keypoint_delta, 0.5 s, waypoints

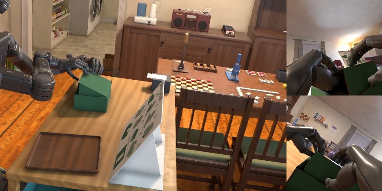R -242 653 1790, 66 74 14, 74 -67 7, 50, tips 15 14 125, 21 79 125, 4 80 125, -13 80 122, -27 82 109. L -192 655 1846, 23 40 -89, -55 81 22, 1, tips 14 -36 123, 20 -52 123, 8 -53 123, -12 -58 120, -27 -58 109. Base. Camera 779, 5 38 92, 99 -12 0

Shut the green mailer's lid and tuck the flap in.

R499499499497503501503497501t500500500i500500500m500501500r500500500l500500500 L501501500500497499496505501t502480492i500505498m496512493r499499500l500500500 B500500500
